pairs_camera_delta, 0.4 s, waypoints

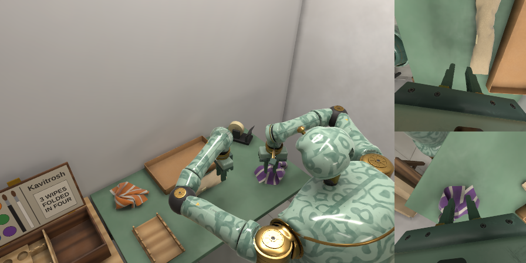R 316 167 1368, 3 77 64, -100 2 2, 27. L 100 183 1315, 4 77 64, -45 -56 70, 26. Base. Camera 1087, -4 -77 -64

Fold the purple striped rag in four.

R: position x=+2 y=+4 z=-1 rotation rx=-0.1 ry=+5.3 rz=+4.1 | L: position x=+0 y=+0 z=+0
